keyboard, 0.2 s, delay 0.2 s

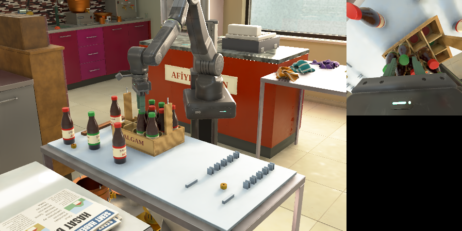R -147 524 1545, 0 100 0, -31 0 95, 43. Base. Camera 724, -1 34 94, 100 2 0

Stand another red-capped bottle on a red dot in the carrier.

> a14 r19 s22
